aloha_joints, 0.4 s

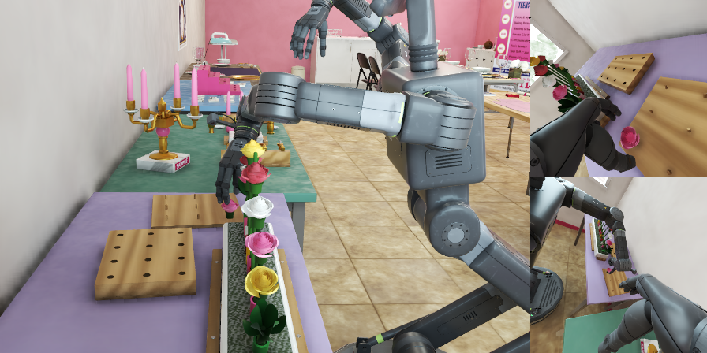R joints 37 111 15 109 146 -89 -27, 291 -330 396, 0 0 -100, 50 86 0, 96, tips 15 -12 123, 21 106 124, 4 106 125, -13 107 122, -28 104 102. L joints 107 -2 -107 80 83 -111 154, 500 16 74, 2 5 -100, -25 -97 -6, 75, tips 15 -2 125, 24 -92 125, 7 -91 126, -10 -40 66, -21 -39 59. Torso joints 178. Base. Camera 385 1259 501, 2 -96 -29, -100 -3 3
[1.862, -0.029, -1.866, 1.405, 1.449, -1.937, 2.696, 0.78, 0.015, -0.002, 0.125, 0.024, -0.092, 0.125, 0.007, -0.091, 0.126, -0.010, -0.040, 0.066, -0.021, -0.039, 0.059, 0.654, 1.937, 0.260, 1.907, 2.546, -1.552, -0.474, 1.00, 0.015, -0.012, 0.123, 0.021, 0.106, 0.124, 0.004, 0.106, 0.125, -0.013, 0.107, 0.122, -0.028, 0.104, 0.102, 0.178, 0.000, 0.000, 0.000]

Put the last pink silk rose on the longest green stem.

[1.760, -0.031, -1.841, 1.369, 1.359, -1.940, 2.697, 0.43, 0.015, -0.018, 0.125, 0.024, -0.072, 0.125, 0.007, -0.071, 0.126, -0.010, -0.040, 0.066, -0.021, -0.039, 0.060, 0.656, 1.940, 0.263, 1.903, 2.550, -1.555, -0.474, 1.00, 0.015, -0.012, 0.123, 0.021, 0.106, 0.124, 0.004, 0.106, 0.125, -0.013, 0.107, 0.122, -0.028, 0.104, 0.102, 0.176, 0.000, 0.000, 0.000]
